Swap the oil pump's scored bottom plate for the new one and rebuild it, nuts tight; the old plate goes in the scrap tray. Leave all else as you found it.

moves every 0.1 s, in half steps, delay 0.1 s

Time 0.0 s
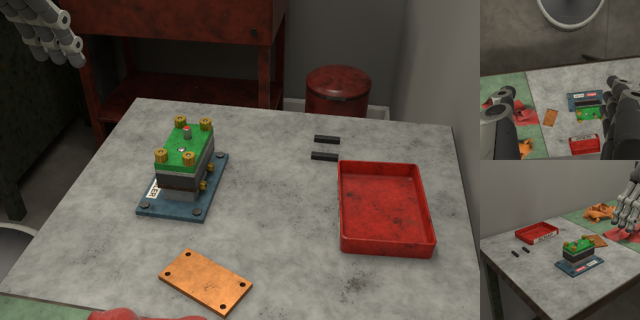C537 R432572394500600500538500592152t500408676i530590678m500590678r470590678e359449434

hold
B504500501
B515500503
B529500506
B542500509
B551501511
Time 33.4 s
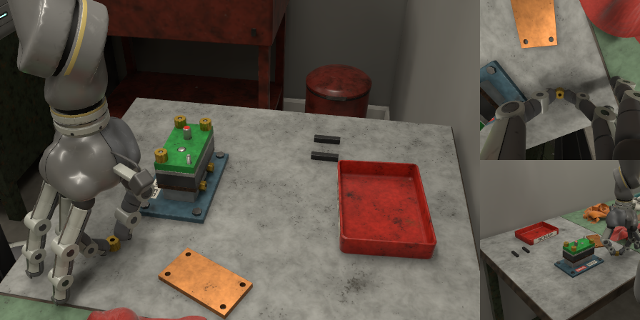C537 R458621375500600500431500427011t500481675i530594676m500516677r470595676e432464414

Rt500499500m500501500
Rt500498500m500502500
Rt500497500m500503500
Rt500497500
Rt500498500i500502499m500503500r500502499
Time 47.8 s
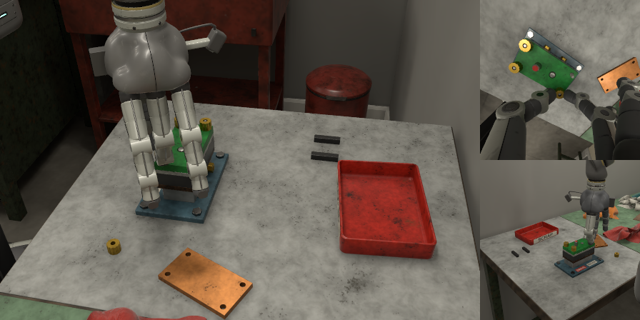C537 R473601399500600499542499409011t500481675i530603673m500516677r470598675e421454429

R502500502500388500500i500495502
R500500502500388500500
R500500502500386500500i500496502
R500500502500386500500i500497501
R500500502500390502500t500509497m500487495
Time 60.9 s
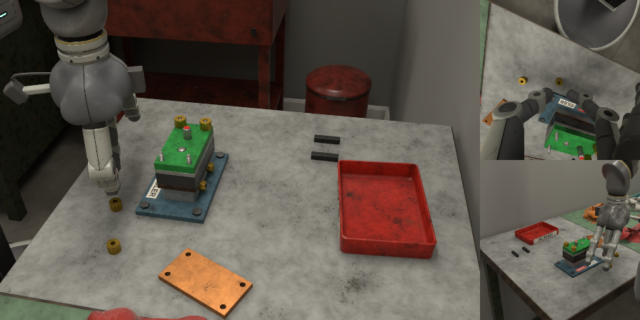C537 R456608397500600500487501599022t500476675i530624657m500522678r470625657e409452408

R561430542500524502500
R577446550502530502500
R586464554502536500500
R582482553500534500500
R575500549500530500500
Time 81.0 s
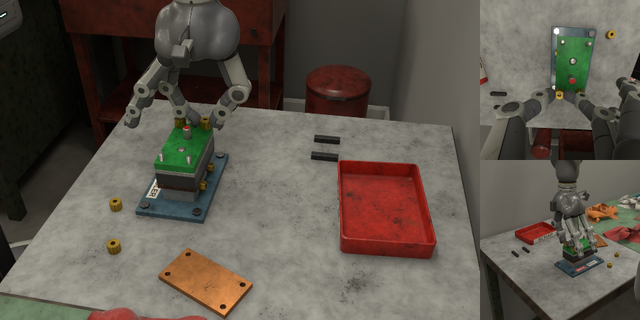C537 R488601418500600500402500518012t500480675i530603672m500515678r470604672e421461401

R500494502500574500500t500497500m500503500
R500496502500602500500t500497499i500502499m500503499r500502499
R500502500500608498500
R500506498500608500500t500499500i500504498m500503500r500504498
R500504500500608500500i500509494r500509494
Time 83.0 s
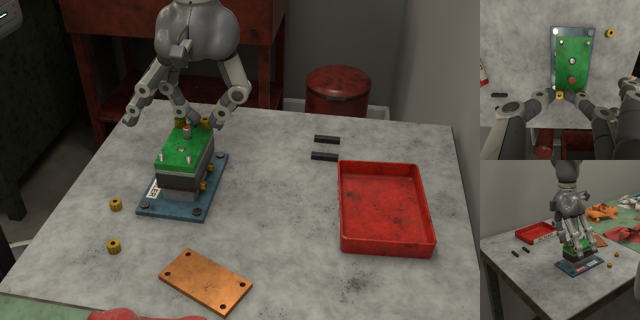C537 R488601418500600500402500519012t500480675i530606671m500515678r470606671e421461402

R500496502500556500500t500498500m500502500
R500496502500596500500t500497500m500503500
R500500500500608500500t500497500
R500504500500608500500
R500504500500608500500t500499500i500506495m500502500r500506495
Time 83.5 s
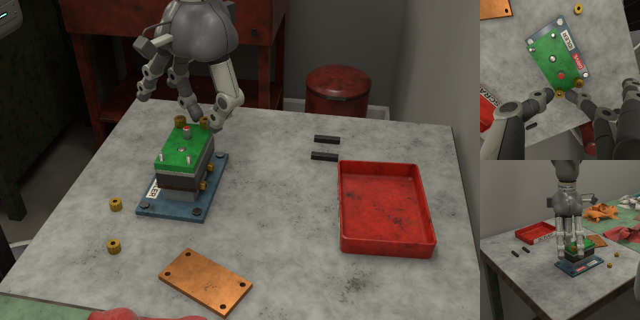C537 R488601418500600500446500584019t500476676i530611668m500519678r470611668e422459408

R500500500500610500500t500505500i500514489m500497500r500514489
R498500500500612500500t500505500
R500500500500600500500
R500500500500558500500t500501499i500502498m500497499r500502498
R500500500500506500500t500505497i500498502m500491496r500497502
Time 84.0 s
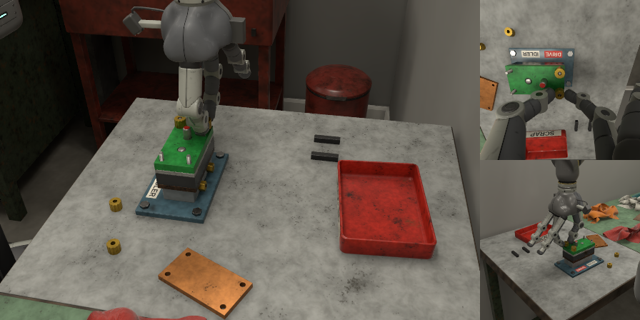C537 R488601418500600500530500595015t500479676i530624658m500517678r470624658e423457416

R498500500500448500500t500509496i500494505m500485493r500493506
R498500500498406500500t500510496i500491507m500485493r500492506
R500498500498390500500t500510496i500491507m500485494r500492506
R500498498500388500500i500494504r500492506
R500498498500392500500i500498502m500486495r500492505
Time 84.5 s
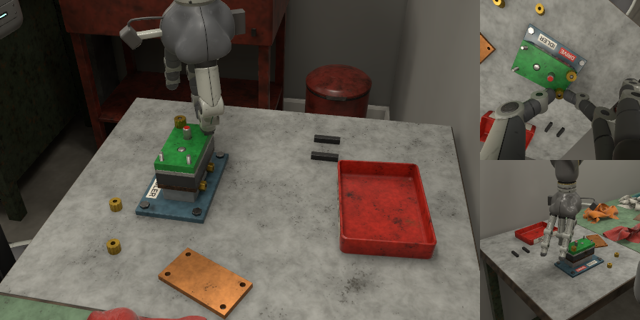C537 R488601418500600499463500593011t500480675i530610669m500515677r470614665e422458411

R500498500500394500500t500510497r500492505
R500498500500394500500i500501499r500492505
R500498500500400500500t500508497m500488495r500494503
R500498500500436500500t500503499m500495498r500501500
R500496500500482500500t500499500m500501500r500505497
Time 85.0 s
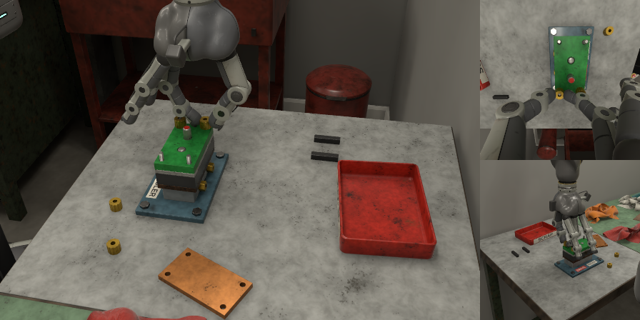C537 R488601418500600500402500521012t500481675i530608670m500515677r470603672e421461402

R500494500500540500500t500498500i500500501m500502500
R500494500500590500500t500497500m500502500
R500498502500608500500
R500504502500608500500
R500506500500606500500t500500499i500504497m500502500r500504498
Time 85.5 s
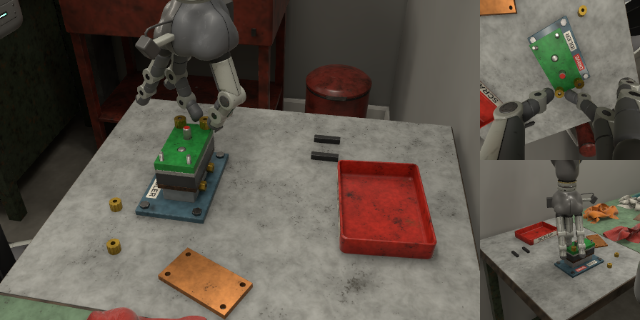C537 R488600418500600500433500574018t500477675i530607671m500518678r470609669e421459406

R500502498500610500500t500502500i500518486m500499500r500516488
R498500500500612500500t500504501m500497501
R500500500500608500500t500503501
R500500500500570500500t500499500m500499500
Rt500504498i500500499m500493497r500499501
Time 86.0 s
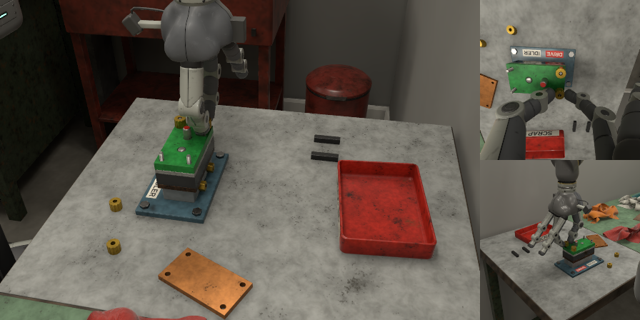C537 R488601418500600500528500596015t500479676i530623658m500517679r470624658e423457415

R498500500500466500500t500508496i500495504m500487494r500494505
R500500500500414500500t500510496i500493506m500484493r500492506
R500498498500392500500t500510496i500492506m500486494r500492506
R500498498500388500500t500511496i500492506m500485494r500492506
R500498500500390500500i500492506r500492505
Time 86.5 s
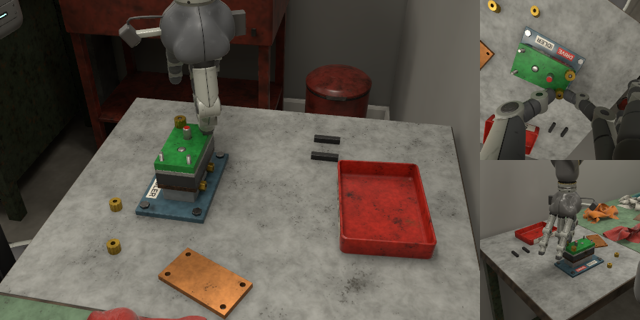C537 R488601418500600500469500595012t500480675i530615665m500515677r470616664e422458411

R500498500500394500500i500492505r500492505
R500498500500394500500i500492505r500492505
R500498500500394500500t500510497i500492505r500492505
R500498500500424500500i500492505r500492505
R500498500500468500500i500494503r500492504
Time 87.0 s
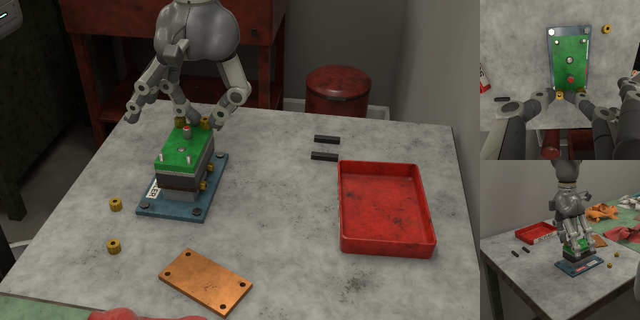C537 R488601418500600500403500524011t500481675i530604672m500515677r470603672e421461402

hold
hold
Rt500507498i500499500m500489496
Rt500502499i500500501m500497499r500501500
Rt500499500i500501500m500501500
Rt500498500m500502500
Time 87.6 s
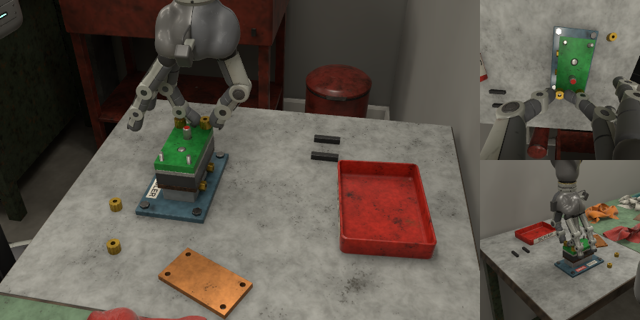C537 R488601418500600500401500517013t500480676i530599675m500516678r470598675e420462400

Rt500497500m500503500
hold
R498498500m500503500
hold
R500500500500510500500m500503500
R500502500500552500500
R500502502500592500500
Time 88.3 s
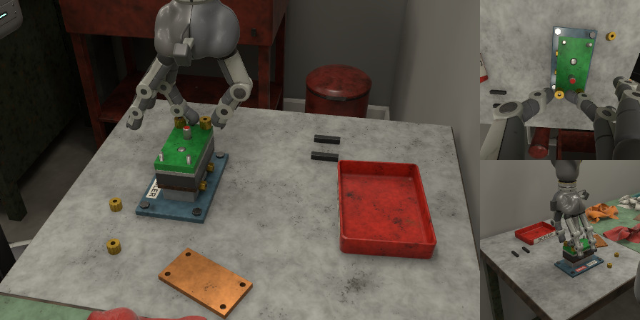C537 R488601418500600500402500520018t500477676i530599675m500519677r470598675e420461401

R500502502500606500500m500503501
R500500500500608498500t500503500i500524483m500500501r500527482
R500500498500608500500t500504500i500525482m500497501
R500498500500604500500t500504500i500520485m500496500
R500498502500570500500t500501500m500499500
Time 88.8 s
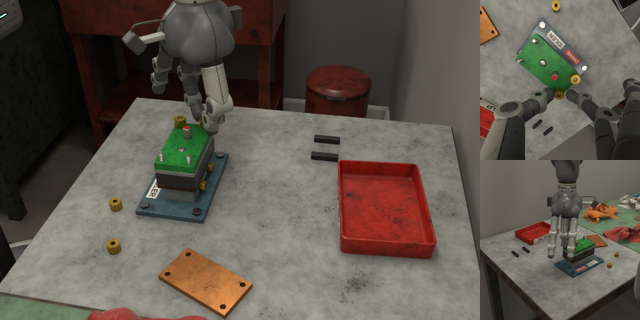C537 R488601418500600500463500593018t500479676i530617663m500520678r470618663e422459409

Rt500503498i500500501m500495497r500499501
R498500500500466500500t500508497i500493506m500488495r500494505
R500500500500416500500t500510496m500487494r500493506
R500500500500394500500t500508497i500492506m500491496r500492506
R500500498500390500500t500508497i500492506m500490496r500492506
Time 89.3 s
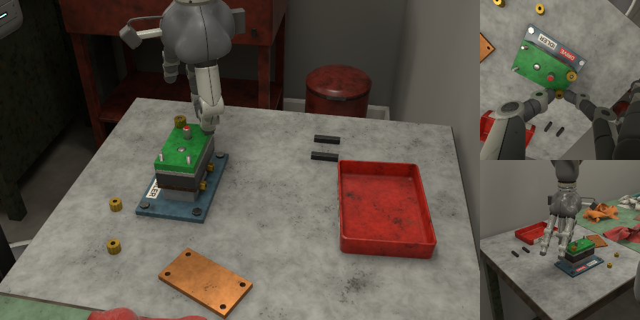C537 R488601418500600500453500588012t500480675i530618663m500516676r470618663e422459407

R500500498500392500500t500509496i500492506m500488495r500492506
R500500500500392500500i500492505r500492505
R500498500500416500500t500504499i500498501m500494498r500498501
R500498500500462500500t500499500i500505497m500499500r500505497
R500500500500518500500t500498500m500501500
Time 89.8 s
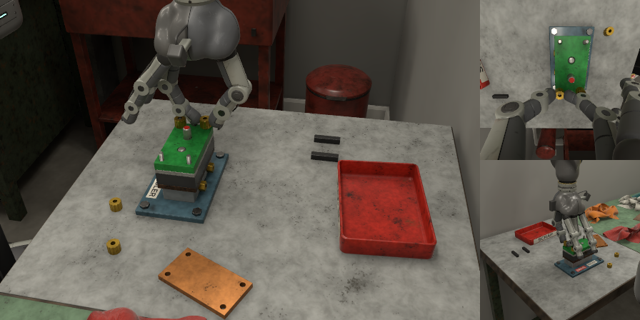C537 R488601418500600500402500520012t500481675i530608670m500516676r470608670e420462400

R500500502500570500500t500498500m500502500
R500500502500600500500i500501499
R500500500500610500500i500499500
R500500500500610500500t500501501i500510491m500501501r500510491
R500500500500608500500t500503499i500511491m500496499r500509492
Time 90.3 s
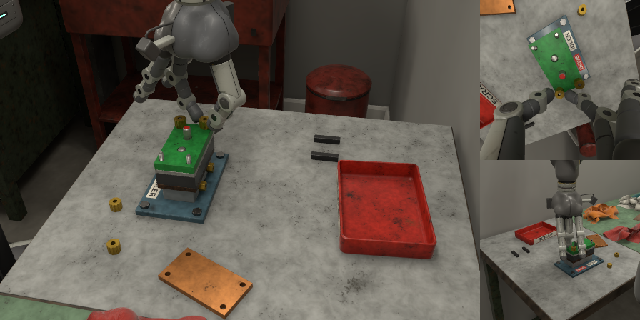C537 R488601418500600500434500575017t500478675i530612667m500518677r470615666e421460406

R500498500500594500500t500503500i500513489m500498501r500508493
R500500500500552500500i500508493m500497499r500503498
R500500500500514500500t500506498i500502499m500491497r500495504
Rt500510496i500496503m500485494r500493506
Rt500510496i500492506r500492506
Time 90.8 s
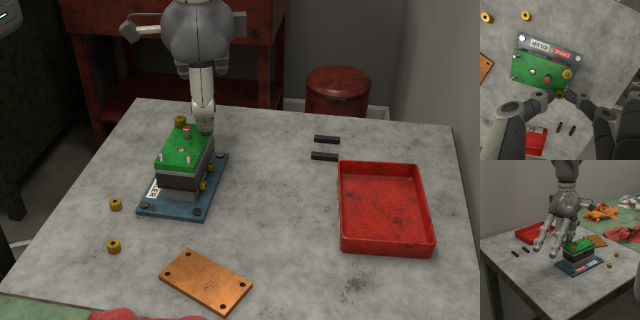C537 R488601418500600500493500600014t500480676i530621661m500517677r470623659e422458412

Rt500511496i500492506m500486494r500492506
Ri500492506r500492506
Ri500492505r500492505
R498496500i500492505r500492505
R498494500500496500500i500493504r500492505
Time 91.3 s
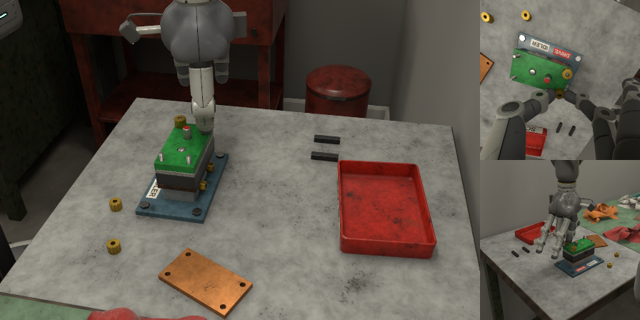C537 R488601418500600500493500600012t500481675i530609669m500516677r470610668e422458412

R500496500500480500500i500493504r500492505
R500496500500464500500r500492504
R498496500500456500500
R498498500500448500500i500497501
R500500500500436500500r500497501
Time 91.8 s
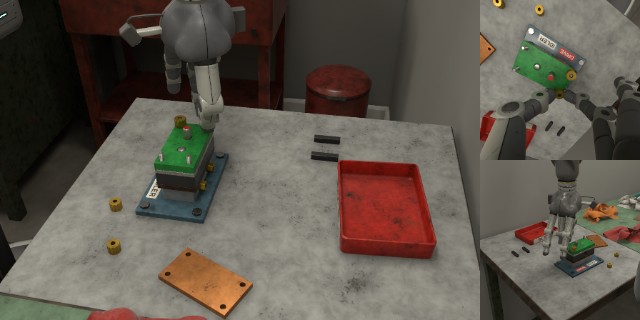C537 R488600418500600500469500595011t500481675i530600674m500516677r470598675e422458410

R500500500500428500500i500497501r500497501e497504486
R500498498500426500500i500496501
R500494500500434500500
R500486500500464500500
R500474500500490500500
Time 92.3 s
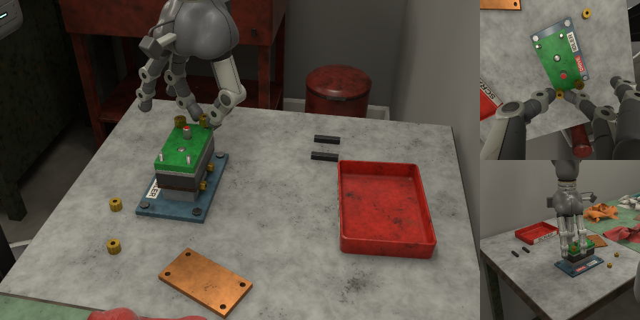C537 R488600418500600500418500557011t500481675i530594676m500516677r470594676e420459405

R500458500
R504454501500510500500
R517472504500534500500
R533500509500558500500
R545532510500574500500
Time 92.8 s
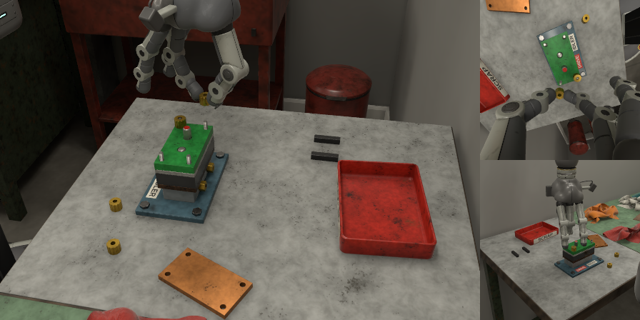C537 R489591419500600500422500562011t500481675i530594676m500516677r470594676e416456408

R550556511500584500500
R548572514500586500500
R546578512500582498500
R537576510500568498500
R528566508500550498500
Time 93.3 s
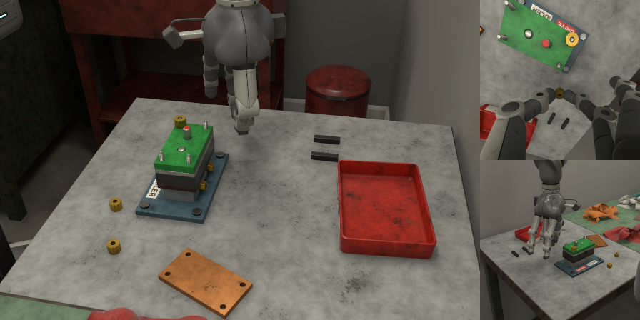C537 R502606422499600500488500599011t500481675i530594676m500516677r470594676e434466412

R517554504500532498500
R509544502500518498500
R504530501500508498500
R502518500t500507498m500490497
R500508500t500502499m500497499
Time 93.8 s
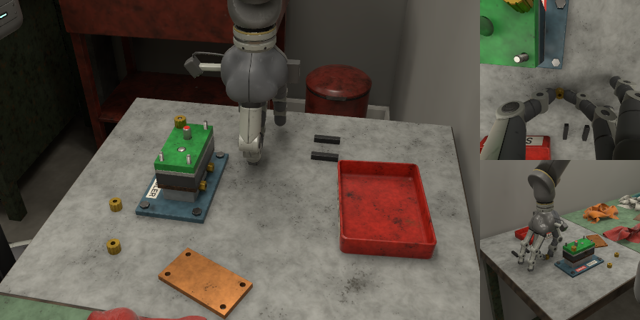C537 R507620423500600500518500598011t500481675i530594676m500516677r470594676e444475414

Rt500499500m500501500
Rt500498500m500502500
Rt500496500m500503500
Rt500497500
Ri500506498r500506497
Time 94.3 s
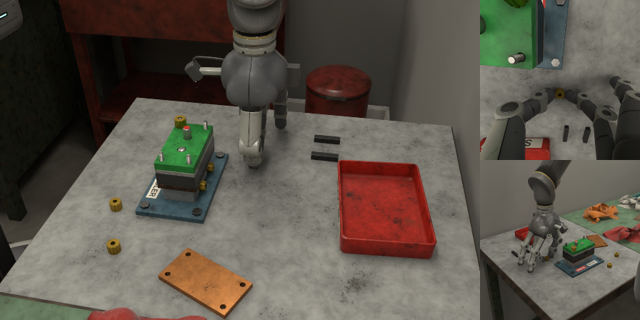C537 R507621423500600500517500599017t500479675i530594676m500519677r470594676e445476414

Rt500498500i500518491m500502500r500518491
Ri500520489m500502500r500520489
Ri500517489m500502500r500518488
Ri500513490r500511491
Ri500510492r500509492
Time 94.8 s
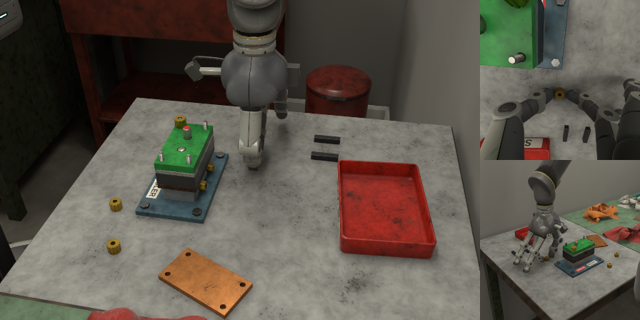C537 R507621423500600500517500599023t500476675i530614666m500522677r470614665e445476414

Rm500501500r500506495
R500496500i500503497m500500501r500504497
R500478500t500503499i500499500m500495499r500500501
R498458498t500500501i500501499m500499500r500501499
R496444499500504500500m500501500
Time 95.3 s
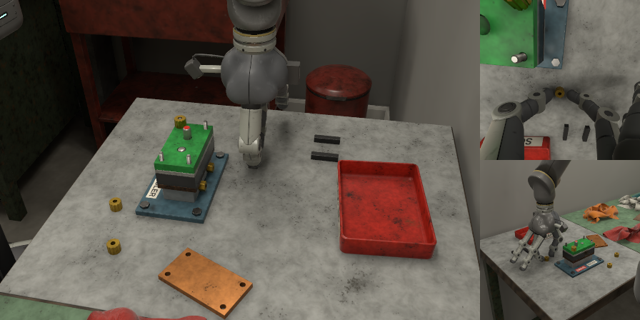C537 R507619423500600500517500599022t500476675i530623658m500521678r470624657e443475414

R492436500500516500500t500499501r500502498
R483424498500538500500r500504496
R470416496500562502500
R458424497500584502500
R452438496500598502500
